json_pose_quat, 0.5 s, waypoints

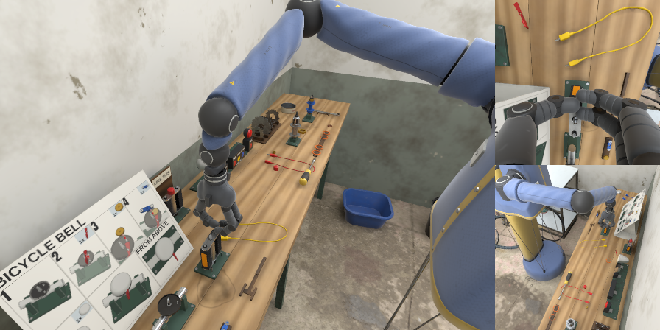R 696 95 112, 0 1 -100, -100 -9 0, 0, tips 0 -8 156, 15 7 158, -15 8 159. Base. Camera 333 610 736, 39 -75 -54, -88 -47 2
{"arm": {"position": [0.696, 0.095, 0.112], "rotation": [0.003, -0.739, 0.674, 0.002], "gripper": 0.000, "thumb": [0.000, -0.008, 0.156], "index": [0.015, 0.007, 0.158], "middle": [-0.015, 0.008, 0.159]}, "base": [0.000, 0.000, 0.000]}

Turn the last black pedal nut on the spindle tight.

{"arm": {"position": [0.700, 0.097, 0.111], "rotation": [0.003, -0.876, 0.482, 0.002], "gripper": 0.008, "thumb": [0.000, -0.016, 0.159], "index": [0.015, 0.013, 0.160], "middle": [-0.015, 0.013, 0.160]}}
